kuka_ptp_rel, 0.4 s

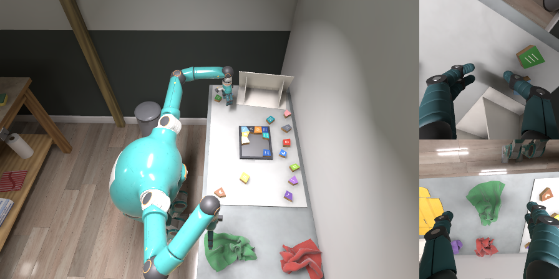R joints 155 106 -88 118 126 -115 -39, 333 -341 260, 0 0 -100, 0 100 0, 126, tips 0 -75 146, 12 74 147, -12 74 147. L joints 137 117 -112 89 -77 91 111, 400 586 85, 0 -1 -100, -40 92 -1, 51, tips 0 34 145, 12 -33 147, -12 -33 147. Torso joints 390. Base. Camera 368 -735 1412, -4 60 -80, 100 4 -2

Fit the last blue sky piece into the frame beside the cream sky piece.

L: PTP_REL {A1 -8.25, A2 -9.41, A3 -3.11, A4 -25.48, A5 7.47, A6 -4.84, A7 -11.03}
L: GRIP(51.1)
